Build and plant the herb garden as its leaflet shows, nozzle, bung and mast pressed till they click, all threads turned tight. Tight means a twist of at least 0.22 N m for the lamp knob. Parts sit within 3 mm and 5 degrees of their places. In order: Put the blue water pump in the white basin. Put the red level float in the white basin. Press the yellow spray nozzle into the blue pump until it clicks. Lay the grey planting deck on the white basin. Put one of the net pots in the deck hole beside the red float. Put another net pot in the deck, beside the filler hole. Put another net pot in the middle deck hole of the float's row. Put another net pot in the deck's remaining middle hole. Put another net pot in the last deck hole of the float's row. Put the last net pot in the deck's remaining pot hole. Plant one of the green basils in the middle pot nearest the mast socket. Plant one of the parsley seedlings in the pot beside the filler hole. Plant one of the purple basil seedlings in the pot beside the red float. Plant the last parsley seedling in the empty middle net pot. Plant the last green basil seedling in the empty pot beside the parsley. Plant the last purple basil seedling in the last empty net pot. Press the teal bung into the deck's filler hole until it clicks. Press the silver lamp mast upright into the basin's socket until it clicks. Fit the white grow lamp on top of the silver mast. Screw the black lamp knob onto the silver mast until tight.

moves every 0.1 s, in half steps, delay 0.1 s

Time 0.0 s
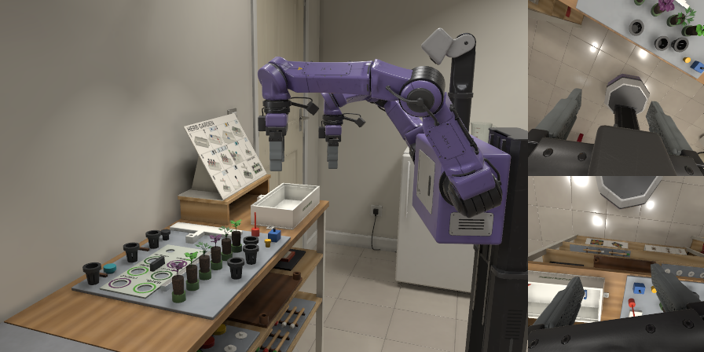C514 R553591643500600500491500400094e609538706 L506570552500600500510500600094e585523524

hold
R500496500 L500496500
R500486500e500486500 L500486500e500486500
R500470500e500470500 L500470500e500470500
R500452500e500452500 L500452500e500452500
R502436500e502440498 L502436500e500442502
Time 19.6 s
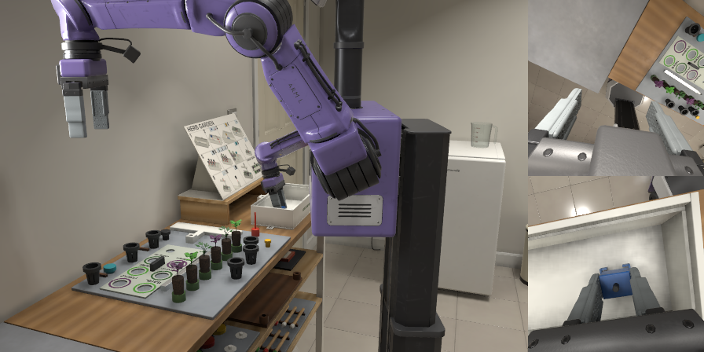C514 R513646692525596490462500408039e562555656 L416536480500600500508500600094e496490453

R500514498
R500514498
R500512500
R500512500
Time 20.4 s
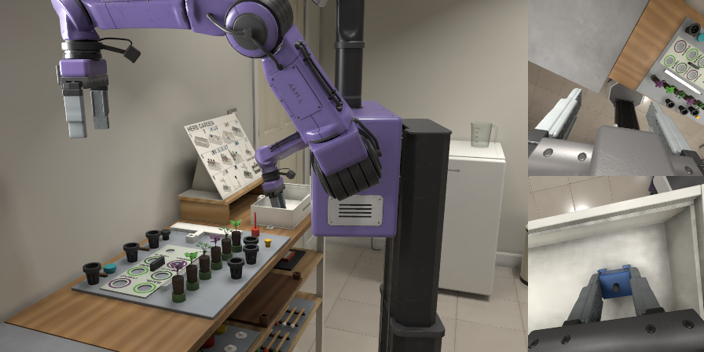C514 R513649692524597490462500408039e561555657 L416537479500600500508500600094e496490453

hold
hold
hold
R502500500500500500513
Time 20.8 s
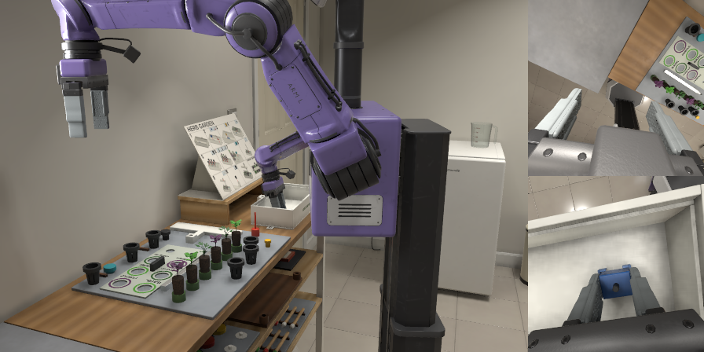C514 R513649692525596490462500408039e561555657 L416536480500600500508500600094e496490453

hold
hold
hold
hold
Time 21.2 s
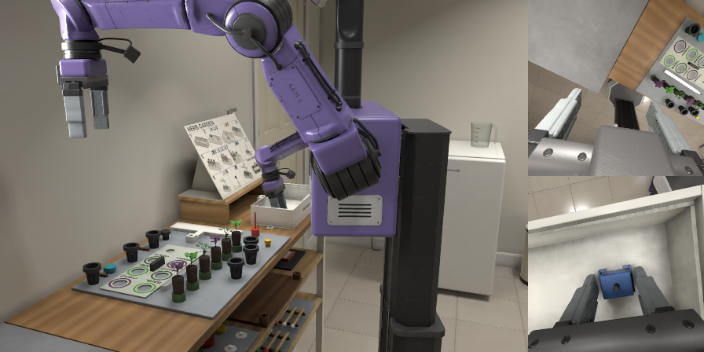C514 R513649692525596490462500408052e561555657 L416536479500600500508500600094e496490453

hold
R500478500
R500454498
R497416492
R492388481500500502500
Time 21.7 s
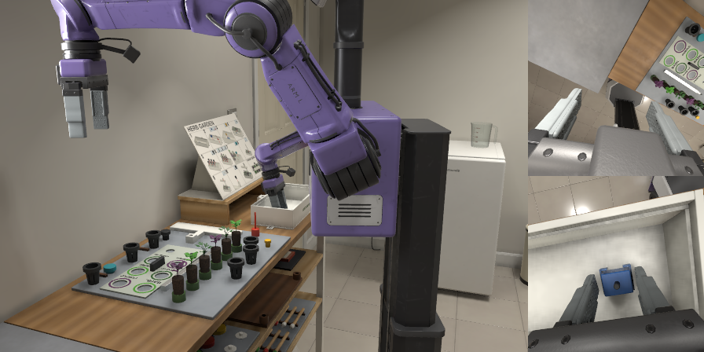C514 R513645692525596490462500408052e562555656 L416537480500600500508500600094e496490453

R477382452503500506500
R460392419505500510472
R445420387507500515500
R434446368508500519500
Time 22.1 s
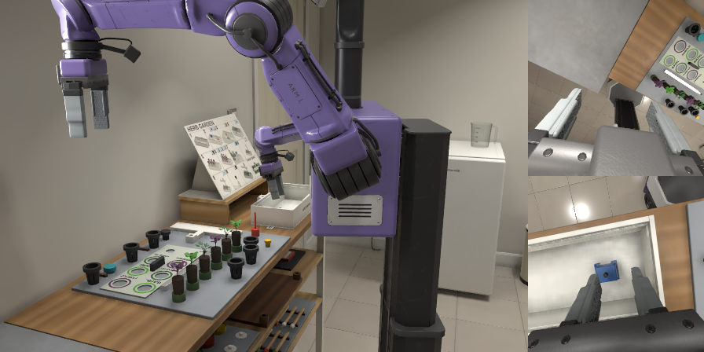C514 R510629685521597492462500408028e570554654 L416536480500600500508500600094e496490453

R429468356508500523500
R426482350508500525500
R426490350508502523500
R430500356508500521500
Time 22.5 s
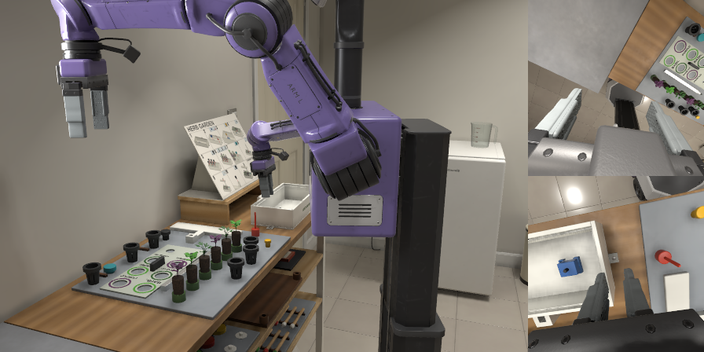C514 R498623662508600498462501408024e575553652 L416536479500600500508500600094e496490453

R443512379506500518500
R458524410
R475522446
R487516473
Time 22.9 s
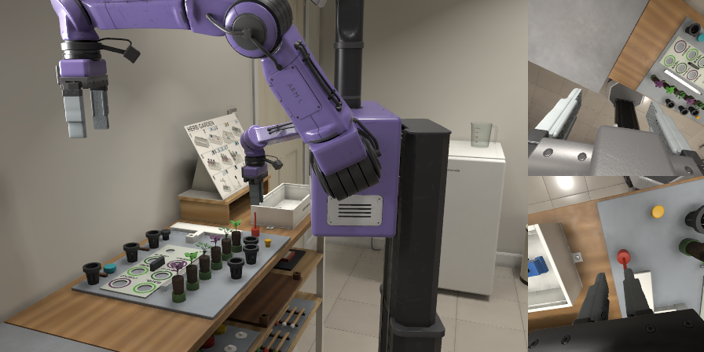C514 R490626646501600501462501408024e571553654 L416537479500600500508500600094e496490453

hold
hold
hold
hold
R500510498
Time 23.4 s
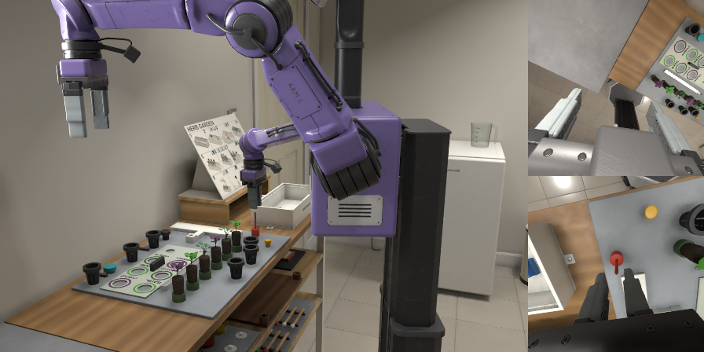C514 R489626645501600500462501408024e570553654 L416536479500600500508500600094e496490453

R500524498
R500544500500500502500
R500560500
R500560500
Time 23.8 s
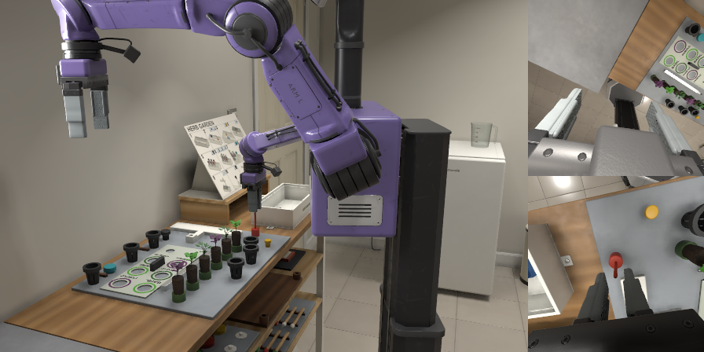C514 R489631645500600500462500408024e569553654 L416536479500600500508500600094e496490453

R500552500
R500532500
R500518500
hold
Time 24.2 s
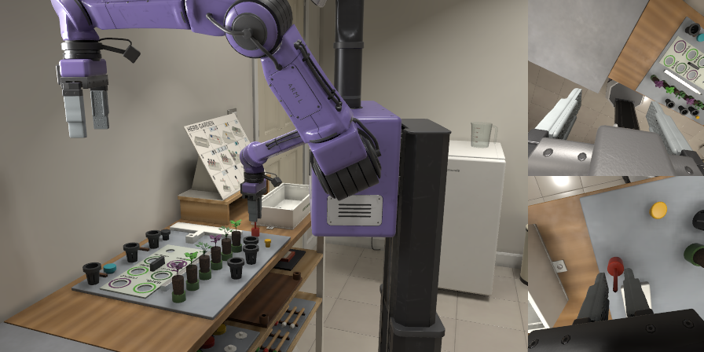C514 R489638645500600500462500408024e567554655 L416537480500600500508500600094e496490453

R500502500500500500476
hold
hold
hold
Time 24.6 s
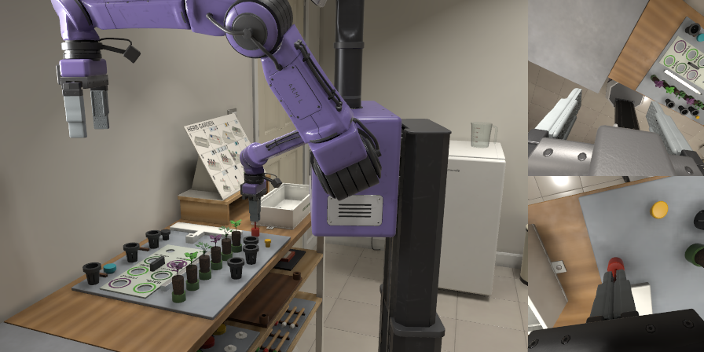C514 R489638645500600500461500408004e567554655 L416537479500600500508500600094e496490453

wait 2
R500476498
R502448502e523504492
R512412519e545504484
R526390544e560506474
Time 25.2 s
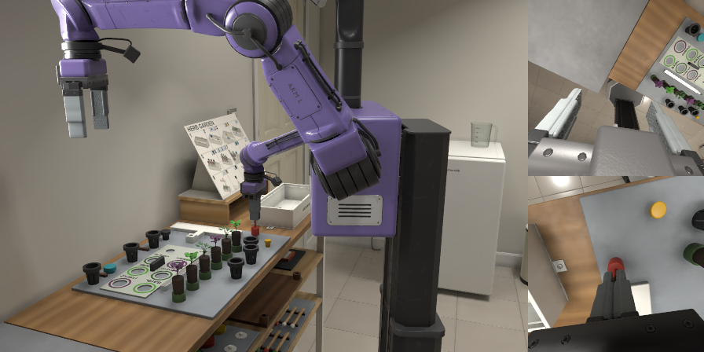C514 R489634645500600500462500408004e570554654 L416537480500600500508500600094e496490453

R546398582e573506467
R565418615e573504463
R579450639e565504464
R586470651e553510467
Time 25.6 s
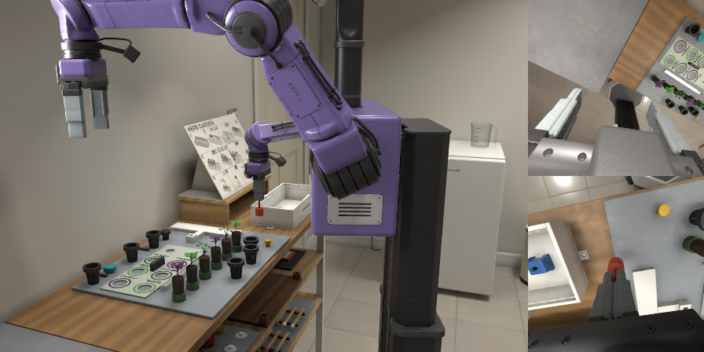C514 R496620656499600500462500408004e580555649 L416537479500600500508500600094e496490453

R589482657
R591486658
R591488658
R591488658e504516496
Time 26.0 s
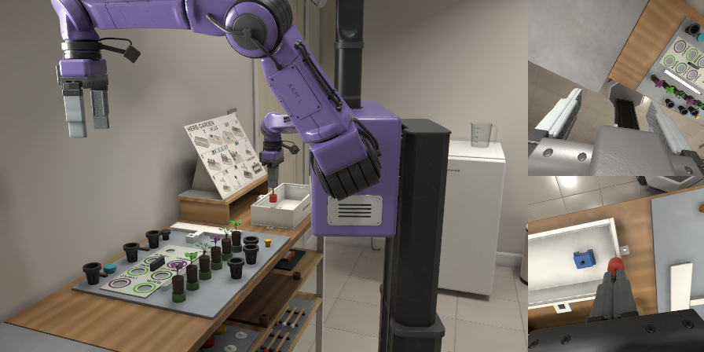C514 R509617679500600500462500408004e586556645 L416536480500600500508500600094e496490453

R591488658
R591490658
R591490658
R591492658
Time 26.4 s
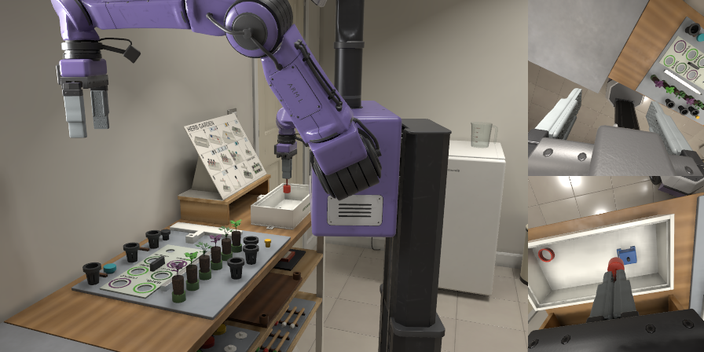C514 R522615703500600499462499408004e583558647 L416536479500600500508500600094e496490453

R589502659e433506536
R586520651e415508542
R572562626
R555598593
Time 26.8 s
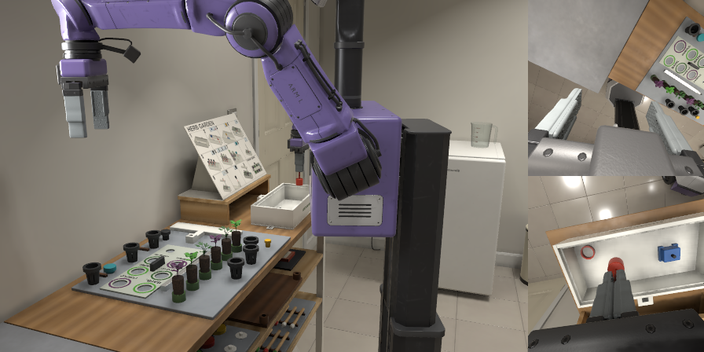C514 R535616726499600499462498408004e572559653 L416536479500600500508500600094e496490453

R533608557
R519594532
R509562515
hold
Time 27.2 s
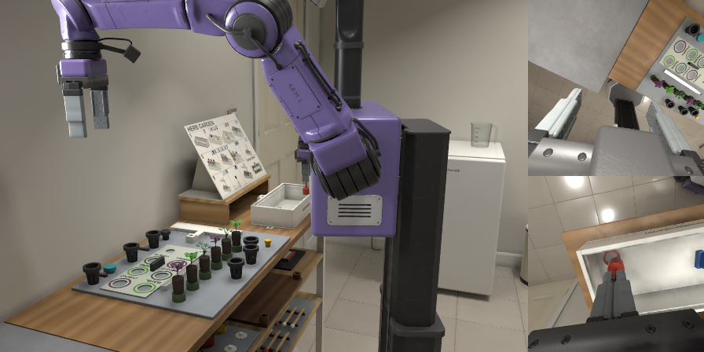C514 R541631735500600499462499408004e562561656 L416536480500600500508500600094e496490453

hold
hold
hold
hold
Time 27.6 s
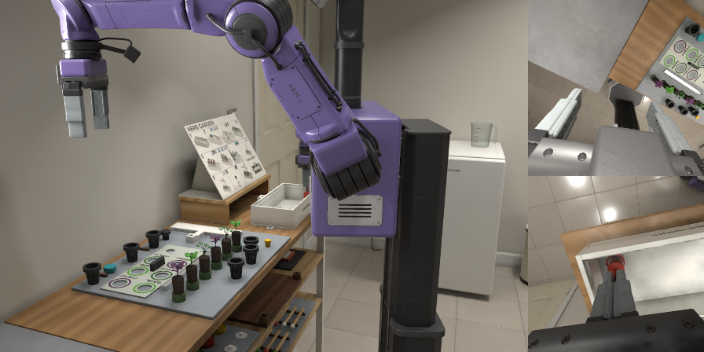C514 R541634736500600500462500408004e562561656 L416536480500600500508500600094e496490453

hold
R500504500
R500508500
R500512500
R500512502
R500514502
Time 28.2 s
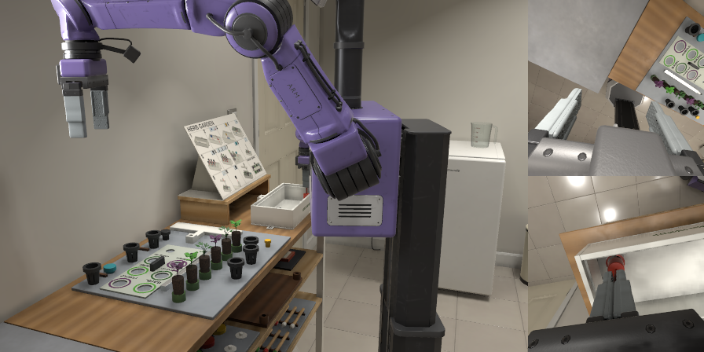C514 R541635736500600500462500408004e561562656 L416536479500600500508500600094e496490453

R500514500
R500514500
R500514500
R500514500
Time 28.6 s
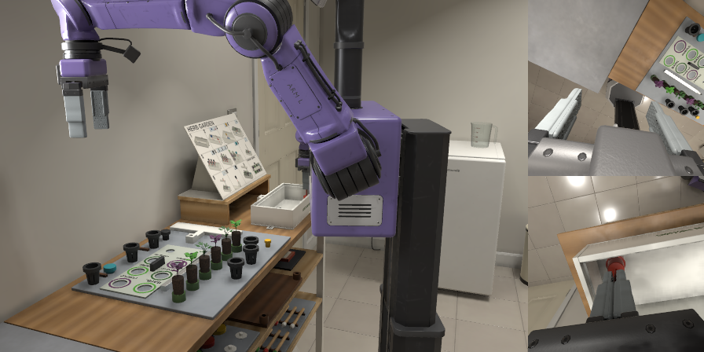C514 R541637736500600500462500408004e559562656 L416536480500600500508500600094e496490453

R500514500
R500514500
R500512500
hold
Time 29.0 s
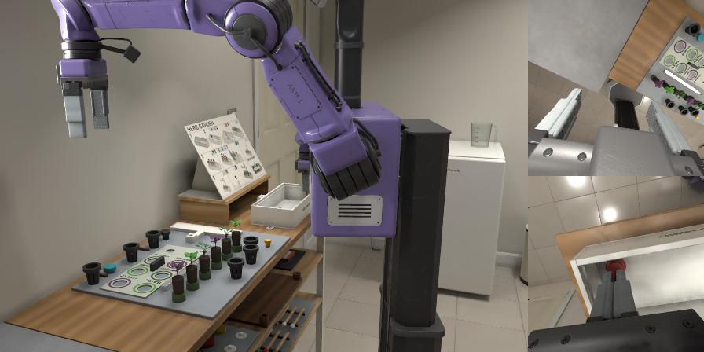C514 R541639736500600500462500408004e558563657 L416536479500600500508500600094e496490453

R500500500
hold
hold
hold
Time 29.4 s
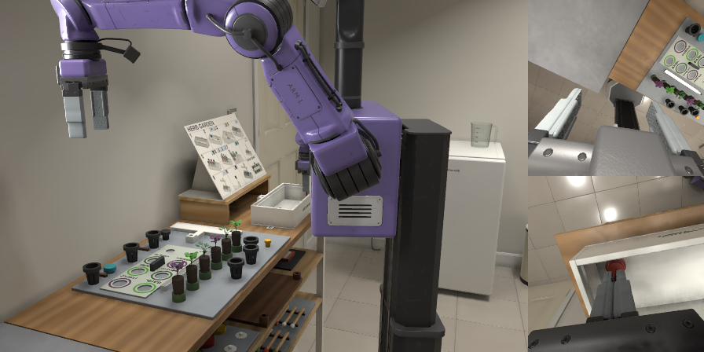C514 R541639736500600500462500408004e558563657 L416537479500600500508500600094e496490453

hold
hold
R502500500500500500513
hold
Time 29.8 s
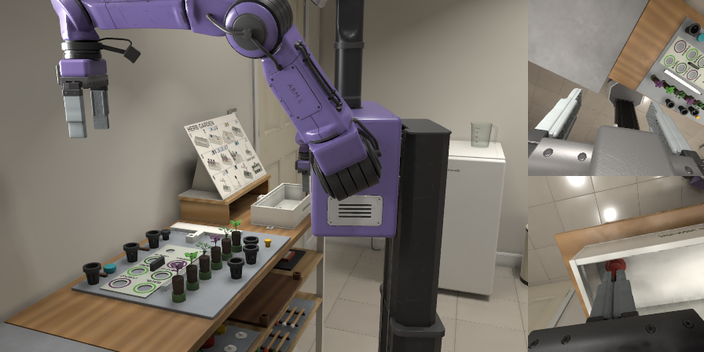C514 R541639736500600500462500408004e558563656 L416537479500600500508500600094e496490453

hold
hold
hold
hold
R500486498
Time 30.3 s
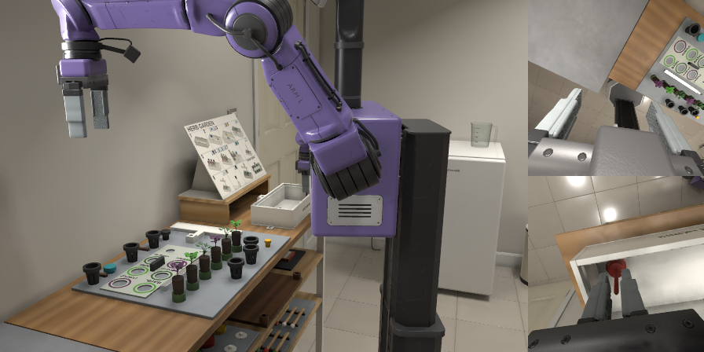C514 R541639736500600500462500408017e558563656 L416536479500600500508500600094e496490453

R500468498
R500438498
R497416492
R486416461500502498500
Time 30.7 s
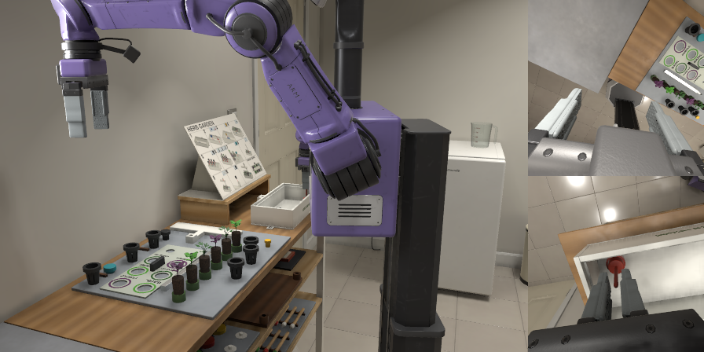C514 R541634736500600500462500408017e560562656 L416536480500600500508500600094e496490453

R473430424e597490467
R461454385497506494500e610492454
R453476358497508494520e602494452
R447496338495510492500e588486454
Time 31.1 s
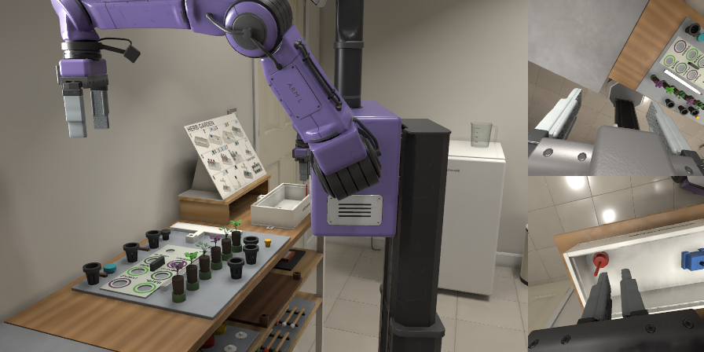C514 R536624723502600500459501409032e577559650 L416536480500600500508500600094e496490453

R442508329493510491500e567484462
R442516323493510489500
R440518323491512489500
R442520323491512489500
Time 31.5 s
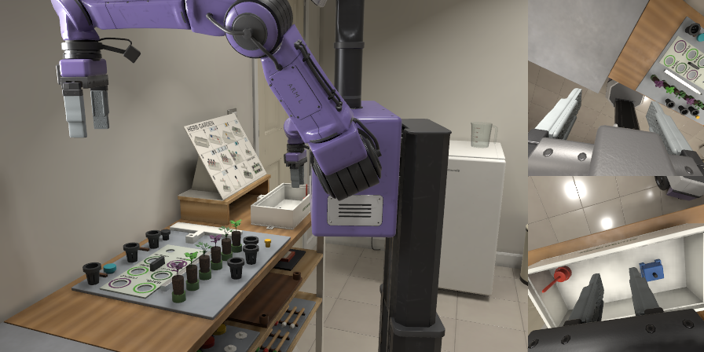C514 R527626698507600498455502411037e586556645 L416536479500600500508500600094e496490453

R442520323489514489500e506476497
R441520321489514489500e496480504
R441520321489514489500
R441520321491514489500
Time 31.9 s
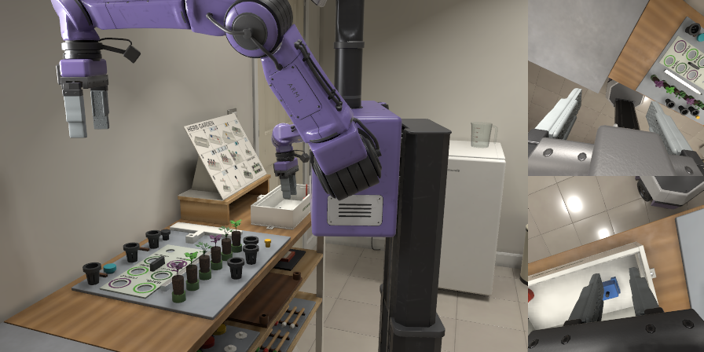C514 R518628672512599494449501414037e587552645 L416537479500600500508500600094e496490453

R441520321491514489500
R442520323491512489500
R442520323491512491500
R444526324491510493500
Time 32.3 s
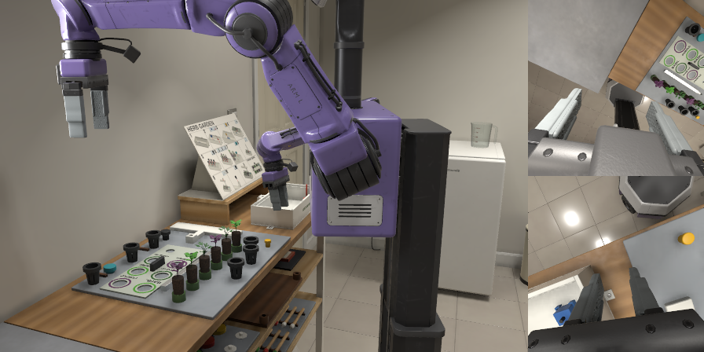C514 R510631649517598490444501417037e582550648 L416536479500600500508500600094e496490453

R444534328491510493500
R455546356
R466554393
R480546436496502498500
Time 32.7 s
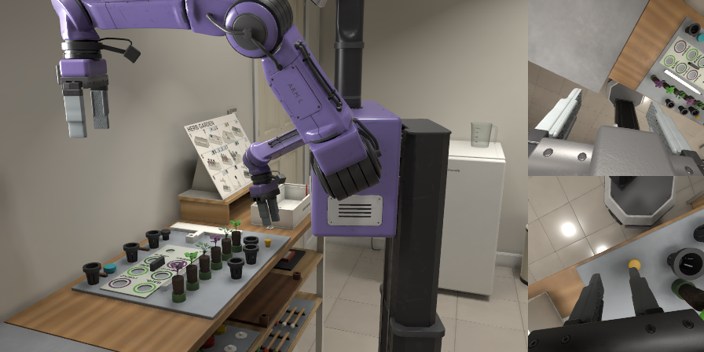C514 R502637624520597486440501420037e564551656 L416537479500600500508500600094e496490453

R491532467
hold
hold
hold
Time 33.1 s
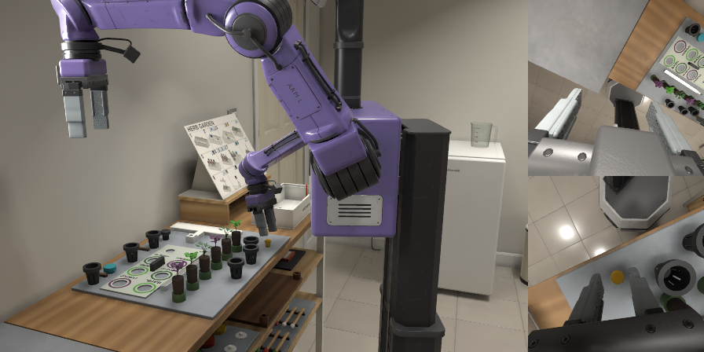C514 R500641620521597485440500420037e559552657 L416536480500600500508500600094e496490453

hold
R500508498
R500516498
R500530498
R500540500500502500500
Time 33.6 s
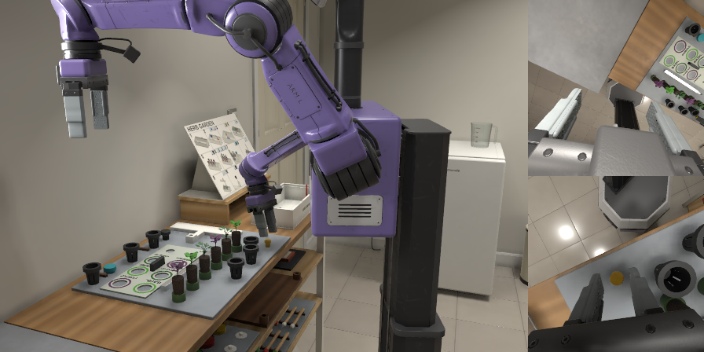C514 R500642619520597484439500420037e559552657 L416537479500600500508500600094e496490453

R500542500
R500536500
hold
R500512500
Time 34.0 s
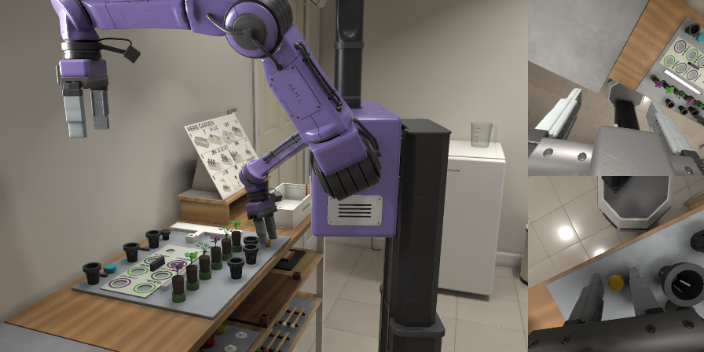C514 R500648619521597484439500421037e555553658 L416537479500600500508500600094e496490453

hold
R502502500500500500468
hold
hold
